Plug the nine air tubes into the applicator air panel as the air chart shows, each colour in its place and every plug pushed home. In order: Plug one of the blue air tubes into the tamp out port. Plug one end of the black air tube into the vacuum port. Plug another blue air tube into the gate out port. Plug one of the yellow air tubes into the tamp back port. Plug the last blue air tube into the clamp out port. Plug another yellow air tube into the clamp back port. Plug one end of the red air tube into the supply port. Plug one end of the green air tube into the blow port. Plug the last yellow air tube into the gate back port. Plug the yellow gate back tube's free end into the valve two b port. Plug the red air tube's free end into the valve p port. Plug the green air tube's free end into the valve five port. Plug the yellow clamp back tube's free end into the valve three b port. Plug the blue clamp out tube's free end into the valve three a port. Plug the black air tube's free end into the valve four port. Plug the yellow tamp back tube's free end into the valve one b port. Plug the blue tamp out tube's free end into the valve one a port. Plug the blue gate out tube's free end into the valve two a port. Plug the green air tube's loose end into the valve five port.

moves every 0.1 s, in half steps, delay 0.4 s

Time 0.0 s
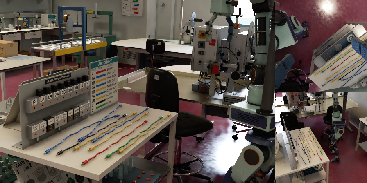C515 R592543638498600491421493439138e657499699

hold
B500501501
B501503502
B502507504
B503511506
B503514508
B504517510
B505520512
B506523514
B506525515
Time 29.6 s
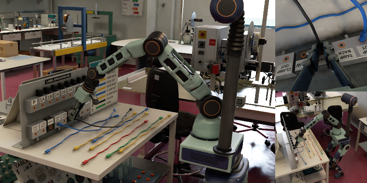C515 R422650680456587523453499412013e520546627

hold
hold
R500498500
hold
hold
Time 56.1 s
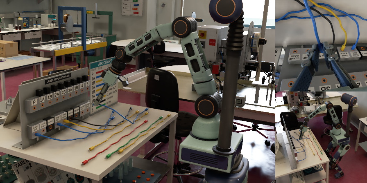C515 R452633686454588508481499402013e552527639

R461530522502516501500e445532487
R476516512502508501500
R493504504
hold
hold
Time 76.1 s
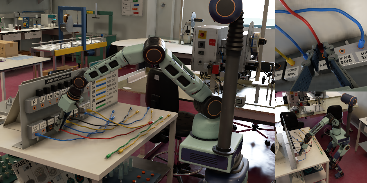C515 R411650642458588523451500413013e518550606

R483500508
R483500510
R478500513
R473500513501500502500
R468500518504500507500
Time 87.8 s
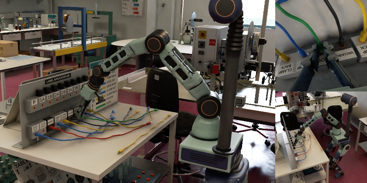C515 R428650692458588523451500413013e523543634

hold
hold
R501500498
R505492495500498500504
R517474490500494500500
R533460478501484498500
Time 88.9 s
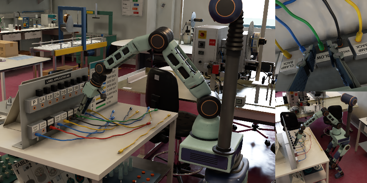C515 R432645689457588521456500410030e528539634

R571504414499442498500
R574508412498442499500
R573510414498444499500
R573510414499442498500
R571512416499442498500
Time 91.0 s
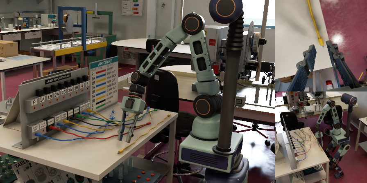C515 R489653623477588459588500452030e561524637

R494524490
R496516493
hold
R499506498500500500470
hold
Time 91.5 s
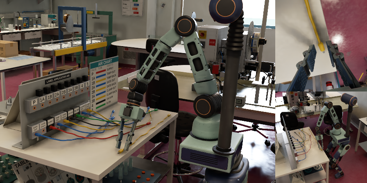C515 R487662620478588458588500452030e553527643

hold
hold
hold
hold
hold
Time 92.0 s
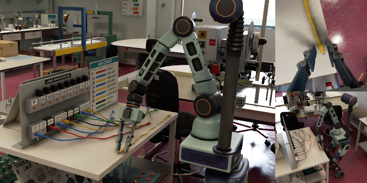C515 R488663619478588458588499453024e552528644

hold
R498480501
R494456500
R471446484
R440456463
R412482449501504498500
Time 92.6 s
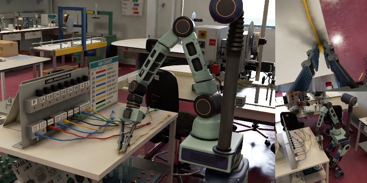C515 R487663619478588458588500453013e552528644

R402506448500510500500
R391508466499526502500
R388496492499542504500e452518479
R396482515499552504500
R407476530501556502500
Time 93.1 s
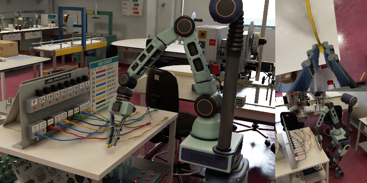C515 R473654611478589459587499451013e552527638

R411474538501558502500
R411474536499558502500
R411474536499558502500
R411474536501558502500
R414478534501558502500
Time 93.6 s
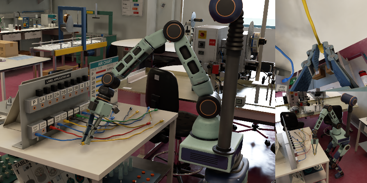C515 R445651612463589472560499420013e539532633

R418484536501558502500
R431496533501558502500e460542420
R442506530501558502500
R451516526501556502500
R458522526501556502500
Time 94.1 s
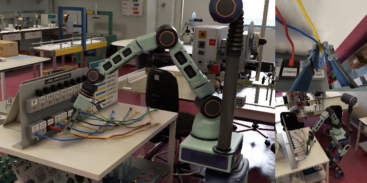C515 R422645621454589494511499401013e531536619

R468520518501544502500
R478514511501532502500
R490506508501516502500
hold
hold
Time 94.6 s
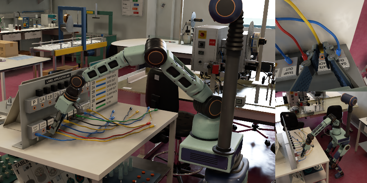C515 R408649629457588518460500408013e519550600

R500500500
hold
R493502504
R488502507
R485502508
R485500508
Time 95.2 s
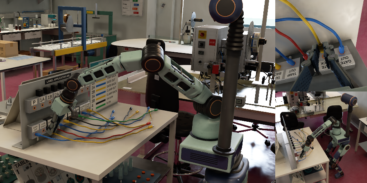C515 R406650630458588523451500413013e516556595

R483500510
R480500511
R475500514501500502500
R473500515503500505500
R471500515
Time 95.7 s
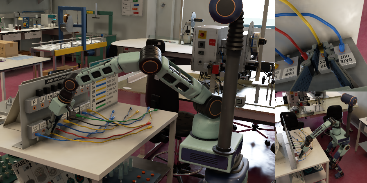C515 R403651632458588523451500413013e513558597

R467500516504500509500
R473502513
R481502509
R493500504499500502500
R500500500498500499500
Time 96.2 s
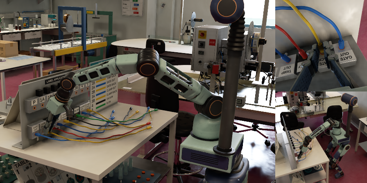C515 R400651633459588523451501413013e510562599

R504500499
R507500498
R507500498501502498500
hold
hold
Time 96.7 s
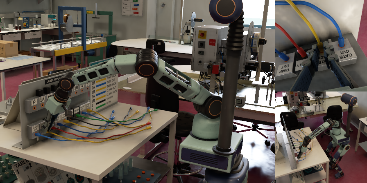C515 R398651634458588523451500413013e510561599

R502498501500500500500
hold
hold
hold
R500500500
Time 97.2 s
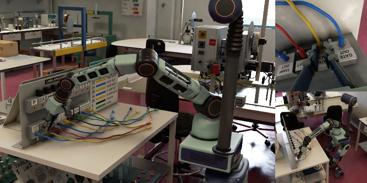C515 R398651634458588524451500413013e511561599

hold
hold
hold
R500500500500500500513
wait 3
R500500500500500500504
R509486496500504500500
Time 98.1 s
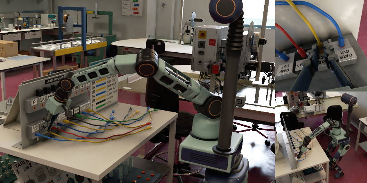C515 R398651634458588524451500413015e510561599

R523468492498508499500
R549460501498522499500
R582468525501538498500
R603480541501548498500
R609488550498552499500
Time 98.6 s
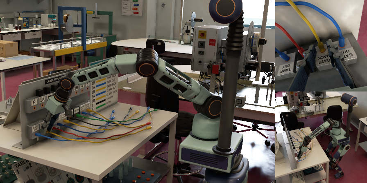C515 R399650634458588524451500413030e511561599

R611496555498554499500
R611500555501554498500
R611502555501554496500e526496466
R611502555501554498500e521500468
R614506554501554498500
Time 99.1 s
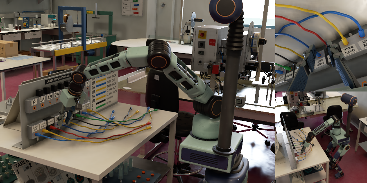C515 R421642640468588535424499435030e523551590

R614508554501556498500
R613508556501556498500
R609508555501554498500
R610508553499554498500
R614508554499554498500
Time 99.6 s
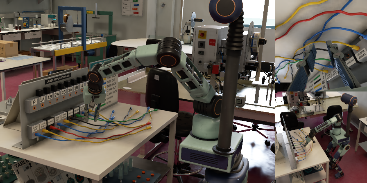C515 R448642654486588545404499474030e531548583

R610512553501552498500
R610518551501552498500
R609526550501552498500
R603532549501550498500
R585530540501540498500
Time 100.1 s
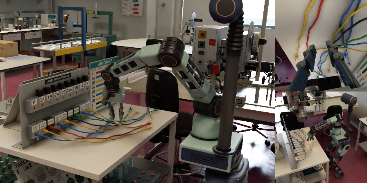C515 R481644669512589545404499529030e533547582

R564526530501530498500
R538516519500518500500
R514508508
R502500501
hold
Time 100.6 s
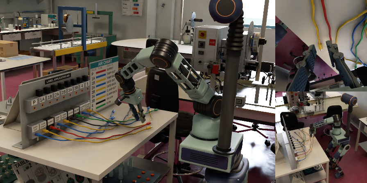C515 R509651682531588535427499568030e526550587

hold
R502508507
R505522514
R507530519
R507530519
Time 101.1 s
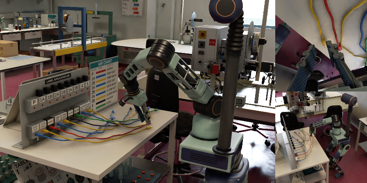C515 R515653684534588532432499573030e523551590

R509526513
R508524510e486514506
R508522508e486514505
R508520508e490508508
R505514505e494504507
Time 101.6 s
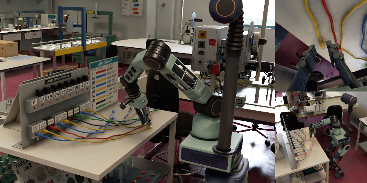C515 R516658688534588532432500573030e520553593

Re497502503
R500504500500500500490
R500504500500500500490
R500504500500498500490
R499504502500498500476
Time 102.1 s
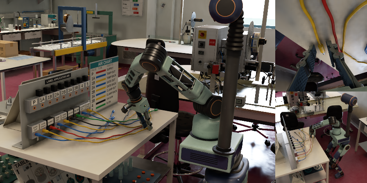C515 R518664690534588532432500574030e516555595

hold
hold
hold
hold
R499480498500494500500
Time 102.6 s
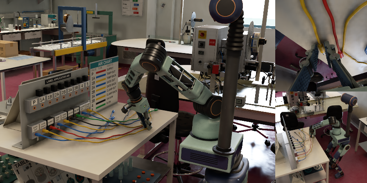C515 R518664690534588532432500573014e516555595

R497454497500486500500
R488422492500474500500
R476402489501464498500
R464396486501458498500
R453396483501452498500
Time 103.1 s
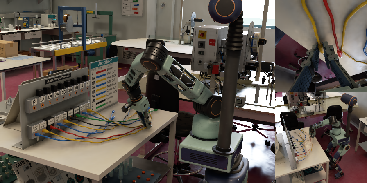C515 R518662690534588533430500572013e518554595

R445400481501450498500
R439400479501450498500
R434408478501450498500
R426420476500448500500
R411436469500444500500
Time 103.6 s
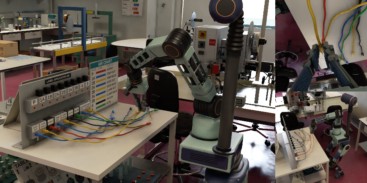C515 R508634686518588543408500540013e538540588

R402454465502444501500
R392474462502446501500
R391490460499450502500
R387498459499450502500
R387500457501450502500
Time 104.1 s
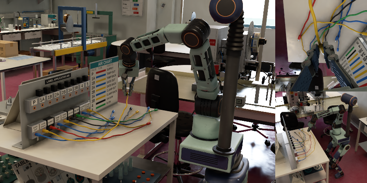C515 R487613679496588547400500491013e556530591

R388500455499450502500
R389502457499450504500
R391506466499450504500
R397512476499454502500
R415518493499462502500
